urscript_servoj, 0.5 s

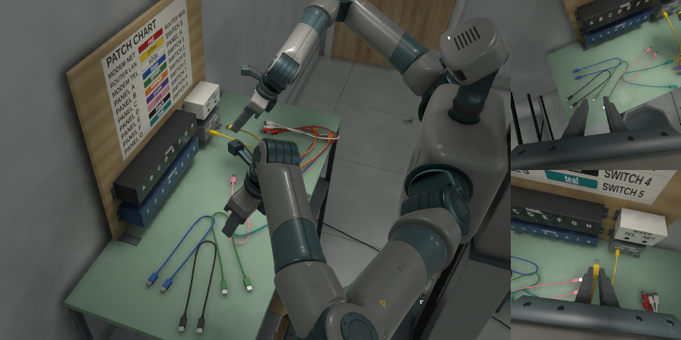R joints 112 31 -110 118 -110 71 -91, 645 -108 176, 52 2 -85, 5 -100 1, 14. L joints 132 73 -108 135 -81 82 -134, 474 335 262, 36 -10 -93, -27 -96 0, 36. Torso joints 633. Base. Camera 210 977 1054, 24 -70 -67, -94 -34 2
servoj([1.9562, 0.5383, -1.9164, 2.0609, -1.9135, 1.2470, -1.5845]) # right
rq_move(228) # right
servoj([2.3027, 1.2655, -1.8792, 2.3522, -1.4222, 1.4355, -2.3324]) # left
rq_move(183) # left
set_torso([0.633])
set_base([0.000, 0.000, 0.0000])

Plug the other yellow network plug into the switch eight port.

servoj([1.7970, 0.3936, -1.9658, 1.8536, -2.0231, 1.1809, -1.5370]) # right
rq_move(255) # right
servoj([2.3033, 1.2654, -1.8787, 2.3540, -1.4220, 1.4354, -2.3306]) # left
set_base([0.000, 0.000, 0.0001])
